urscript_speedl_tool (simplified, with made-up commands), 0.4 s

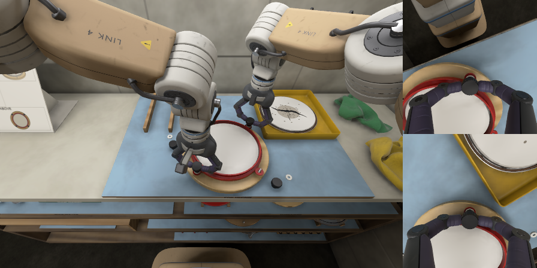R 164 417 413, -1 100 0, 79 0 -61, 21, tips 0 -19 130, 0 18 130. L -12 418 237, 0 100 0, -95 0 32, 21, tips 0 20 129, 0 -19 130. Base. Head 0 49. Camera 484, 0 75 66, 100 0 0

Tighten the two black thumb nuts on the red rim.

right: speedl(in_tool([-0.002, -0.001, 0.000, 0.01, -0.01, 2.24]), a=5)
right: rq_move(243)
right: set_thumb([0.000, 0.000, 0.000])
right: set_index([0.000, 0.000, 0.000])
left: speedl(in_tool([0.004, 0.000, 0.002, 0.00, 0.00, 2.25]), a=5)
left: rq_move(242)
left: set_thumb([0.000, 0.000, 0.000])
left: set_index([0.000, 0.000, 0.000])
set_base([0.000, 0.000, 0.000])
set_head([0.00, 0.00])
